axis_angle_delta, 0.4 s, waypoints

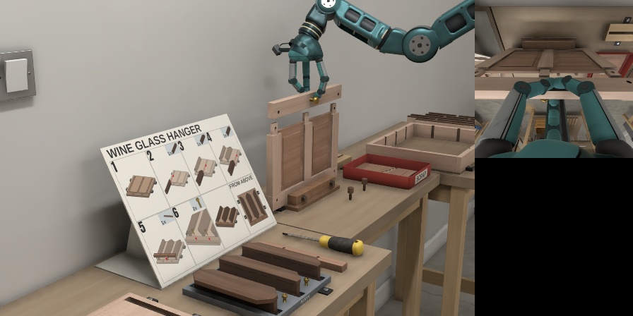R 130 564 285, -2 -4 -100, 54 -84 2, 10, tips 0 -5 151, 6 3 150, -24 14 153. Base. Camera -1587 497 574, 95 14 -26, 15 -99 -1

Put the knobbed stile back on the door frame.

position: -0.2 0.4 -0.9; rotation: -0.59 0.68 0.44 1.1; gripper: 2.4; thumb: 0.0 2.4 -1.8; index: -2.9 -1.7 -2.6; middle: 3.8 -2.2 -2.6
base: 0.0 0.0 0.0
